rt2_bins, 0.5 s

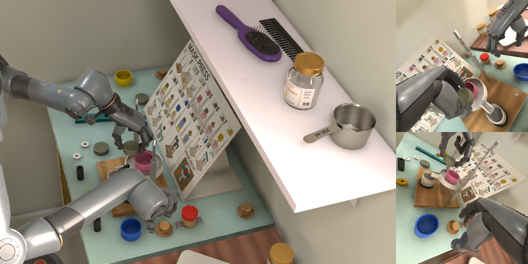R 458 -238 81, 0 1 -100, 64 77 0, 54, tips 16 11 123, 27 82 125, 6 82 125, -13 40 67. L 444 -16 141, 0 0 -100, -94 34 0, 41, tips 17 -16 124, 26 -74 125, 6 -74 125, -13 -41 60. Base. Camera 139 -1202 1350, 29 67 -68, 94 -32 8

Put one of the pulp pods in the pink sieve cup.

0 128 128 128 128 128 128 110 128 128 128 128 128 128 128 128 128 128 128 128 150 117 115 128 128 128 186 128 128 128 128 128 128 128 128 128 128 128 128 128 128 128
